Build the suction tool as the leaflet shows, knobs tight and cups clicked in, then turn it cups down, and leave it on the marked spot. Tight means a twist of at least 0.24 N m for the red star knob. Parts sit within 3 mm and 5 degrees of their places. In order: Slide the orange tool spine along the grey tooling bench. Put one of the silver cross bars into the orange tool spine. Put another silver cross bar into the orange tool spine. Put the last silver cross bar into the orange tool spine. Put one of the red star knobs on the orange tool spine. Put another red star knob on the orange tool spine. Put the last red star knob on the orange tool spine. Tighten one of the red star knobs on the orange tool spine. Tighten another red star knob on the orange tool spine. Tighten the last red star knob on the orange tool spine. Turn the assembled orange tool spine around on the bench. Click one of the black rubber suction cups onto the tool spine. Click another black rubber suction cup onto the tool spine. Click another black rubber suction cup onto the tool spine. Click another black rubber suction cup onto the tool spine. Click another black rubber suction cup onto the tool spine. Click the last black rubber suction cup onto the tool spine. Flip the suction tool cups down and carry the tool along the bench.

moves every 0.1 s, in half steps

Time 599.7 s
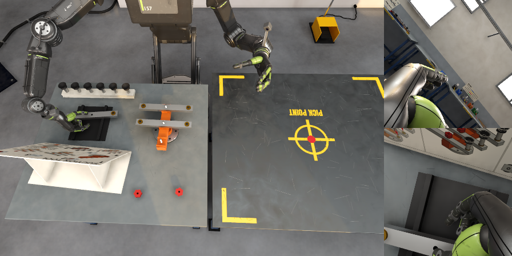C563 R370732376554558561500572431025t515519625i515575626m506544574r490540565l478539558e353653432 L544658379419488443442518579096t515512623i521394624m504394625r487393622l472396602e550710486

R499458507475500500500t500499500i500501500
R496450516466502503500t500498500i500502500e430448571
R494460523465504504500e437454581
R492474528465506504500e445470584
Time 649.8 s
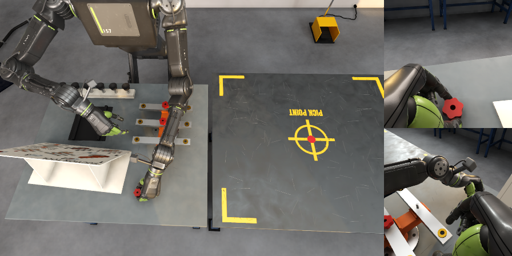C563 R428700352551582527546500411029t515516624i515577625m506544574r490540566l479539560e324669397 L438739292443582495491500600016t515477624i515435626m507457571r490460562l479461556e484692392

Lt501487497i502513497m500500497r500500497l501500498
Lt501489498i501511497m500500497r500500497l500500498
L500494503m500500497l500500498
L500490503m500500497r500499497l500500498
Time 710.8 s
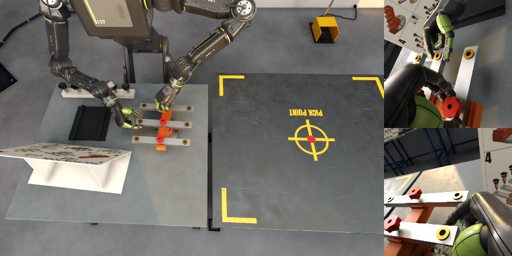C563 R438722368585553495494500400014t516526624i517565625m506545563r490543556l478542551e335707437 L465718387500600500582500557029t515476624i524432625m506433625r490460566l479461559e544642438

L499498501501560499500t500497500i500501500m500501500
L497498503500566500500t501489498i499506499m500503499r500500498l500500499
L496498504500574500500t501484496i499509498m500505497r500500497l500500497e484512462
L496498504500582500500t501487497i499508498r500500497
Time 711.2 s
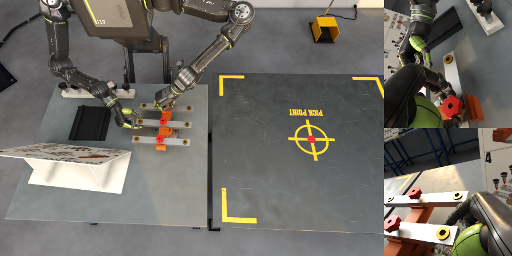C563 R438722368584553495494500400014t516526624i517565625m506545563r490543556l478542551e335707437 L465718386500600500600500506026t515474624i524432626m506435625r490460565l479461558e541642431

L496498504500592500500t501487497i499509498m500506498r500500497l501500497
L496496504500602500500r500500497l501499497
L497496506501606499500r500500497
L497498506500606497500r500500497l500500498
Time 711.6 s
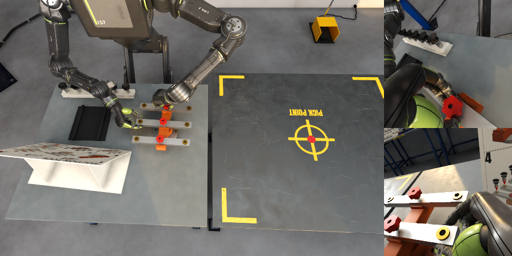C563 R438722368584553495494500400014t516526624i517565625m506545563r490543556l478542551e335707437 L465718387499600500578500437025t515474624i524433626m506435625r490460561l480460555e533646416

L499498504500608497500r500500497l500500498e437502427
L499498504500608497500t502486497l500500498
L500498503499608499500r500499498l500499498e436490439
L500498503499600499500t501490498i499506499m500504499
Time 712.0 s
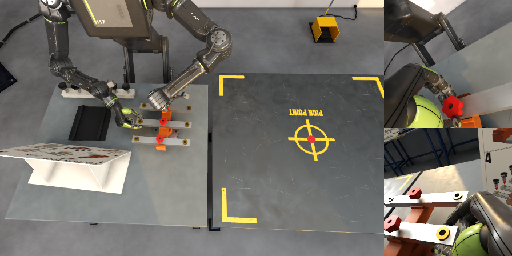C563 R438722368585553495494500400014t516526624i517565625m506545563r490543556l478542551e335707437 L465718387499600500507500400025t515474624i524433626m506436625r491460558l479460552e519646402

L499498501500564497500t500497500i500502500m500501500r500500501l500500501
L500498500501528499500t500501500i500499500m500499500e483492486
L500498500500504500500t499503500i500497500m500497500
L500498500499486499500t500505500i500495500m500495500
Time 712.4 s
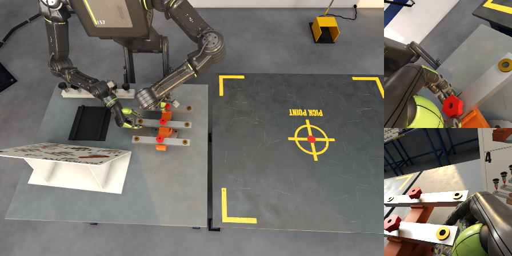C563 R438722368585553495494500400014t516526624i517565625m506545563r490543556l478542551e335707437 L465718387500600501477500403029t515476625i524430626m506434625r491460559l479460553e514644398

L501498501500448500500t500511500i500489499m500486500r500500502l500501502
L500498503499412501500t500508500i500491500m500485500r500500504l500501504
L500498503499396501500i500495500m500491500e558502552
L499498501501392501500m500499500
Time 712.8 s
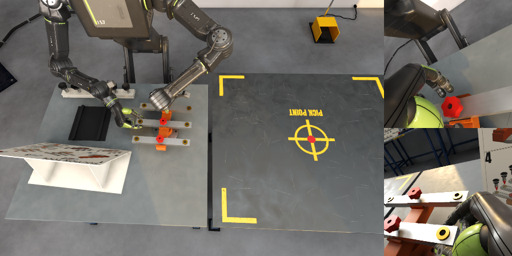C563 R438722368585553495494500400014t516526624i517565625m506545563r490543556l478542551e335707437 L465718387500600500532500405050t515485625i524420626m506419625r491460562l479461556e523645406

L500498500500392503500r499500502l500500502
L500498500499392501500e560492573
L499496501499392501500r500500502l500500502
L499496501500394503500r500500502
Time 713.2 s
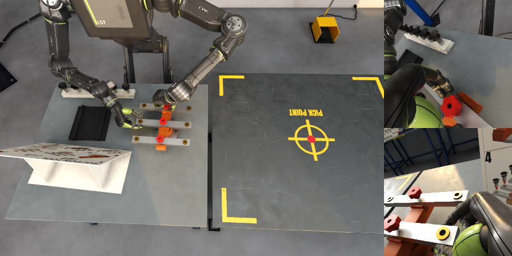C563 R438722368584553495494500400014t516526624i517565625m506545563r490543556l478542551e335707437 L465718387501600500591499458049t515485624i524421626m506421625r490460564l478461558e536644421

L500496503500404503500
L500498503499414501500
L497498503499422501500t500498500i500502499m500501500
L497496503499430501500t501492499i499505499m500504499r500500499l501500499e513490535
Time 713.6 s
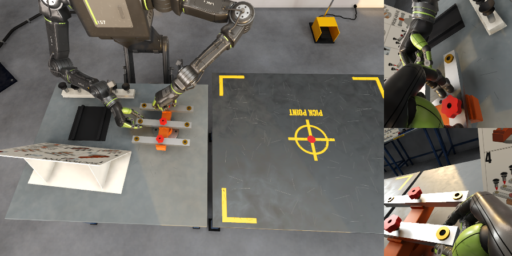C563 R438722368585553495494500400014t516526624i517565625m506545563r490543556l478542551e335707437 L465718387500600500597500524049t515485624i524421626m506421625r490460566l478461559e543643434

L497496503499434501500t501485498i499508499m500507499r500500497l501499497
L497496503499438501500t500499500i500501500m500502500r500500501l500500501e506510525
L497498503500460500500r500500501
Lt500507501l500500502
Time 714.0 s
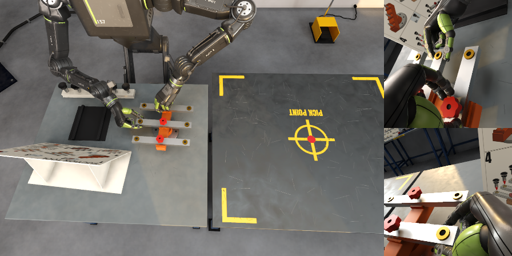C563 R438722368585553495494500400014t516526624i517565625m506545563r490543556l478542551e335707437 L465718387500600500579500561039t515479624i523425625m506425625r490460566l478461559e544643439

hold
Lt500501500
Lt500496500i500504500m500504500
L500496503t501491499i500503500m500503500
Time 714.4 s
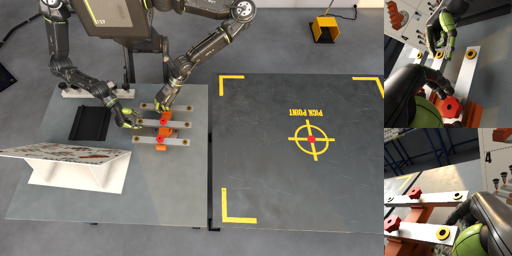C563 R438722368585553495494500400014t516526624i517565625m506545563r490543556l478542551e335706437 L465718387500600500579500561039t515480624i524426625m506426625r490460566l479461560e544644439

L500496506t500496500
Lt500496500i500504500m500504500
Lt499498500m500504500
Lt500497500i500504500m500504500
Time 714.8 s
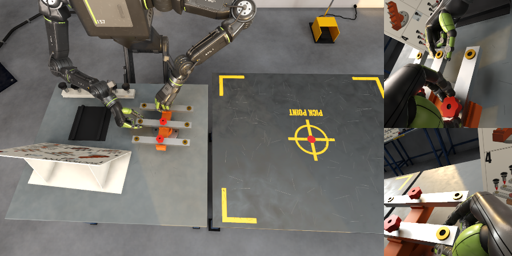C563 R438722368585553495494500400014t516526624i517565625m506545563r490543556l478542551e335706437 L465718387500600500579500561030t515475624i524430625m506431625r490460566l479461560e544643440

Lt500496500i500504500m500504500
Lt500501500i500499500m500505500
Lt500495499i500502499m500502499
Lt502481495i499509498m500508497r500499498l500500498
Lt503474491i498513497m500511495r500500497l501500497
Lr500500497
Lt502475492i498513497m499512496r500500497l501499497
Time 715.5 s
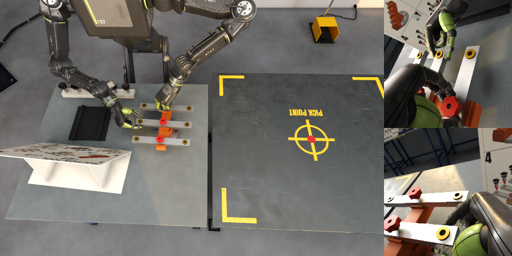C563 R438722368585553495494500400014t516526624i517565625m506545563r490543556l478542551e335706437 L465718387500600500579500561025t515472624i524432625m506433625r490460563l479461557e544643440

Lt502476492r500500497
L499496501500502500500r500500497l500500498
L499498501500524500500r500500497l500500498
L499498501500548500500t503474491i499513496m500512495l500500498
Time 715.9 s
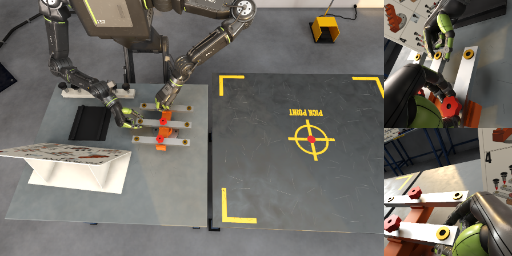C563 R438722368585553495494500400014t516526624i517565625m506545563r490543556l478542551e335707437 L465718387500600500583500555025t515472624i523432625m505433625r490460560l479460554e544643439

L499498501500560500500t503472490i498515496m500513495r500499497l500499498
L497498503499564499500i498515495m500514494l500499498
L496496501499566499500t502470488i498516495
L496496501500566500500m500515494r500499499l500499499
